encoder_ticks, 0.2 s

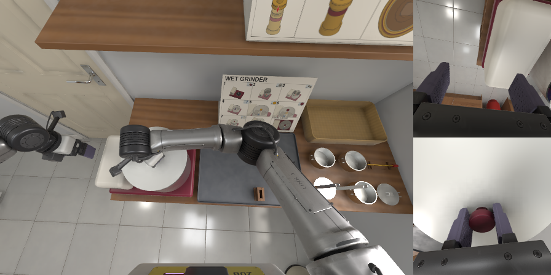R joints 63 -9 -84 93 -121 98 137, 360 191 1121, 6 6 -100, 63 77 9, 35. L joints 73 87 -90 119 81 -75 31, 371 459 1132, 0 0 -100, -5 -100 0, 94. Torso joints 549. Base. Head 0 69. Camera 216 0 1672, 36 0 -93, 0 -100 0
2764,1942,1096,3102,676,3164,3603,35,2880,3033,1020,3398,2967,1190,2396,94,549,0,0,2048,2048,2830

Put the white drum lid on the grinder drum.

2757,1943,1089,3097,669,3154,3600,0,2880,3033,1020,3398,2967,1190,2396,94,549,0,0,2048,2048,2830
